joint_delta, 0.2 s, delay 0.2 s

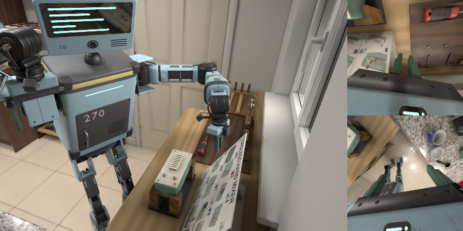R joints 11 138 34 112 143 -90 39, 328 -281 417, 0 0 -100, 0 -100 0, 110. L joints 110 52 -96 97 -92 85 -124, 515 307 134, 8 2 -100, -20 98 0, 16. Torso joints 483. Base. Camera 990 -383 760, -64 58 -50, 66 75 2

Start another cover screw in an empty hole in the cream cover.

R501500500499500499500500 L492609477470487480550500 B500500500
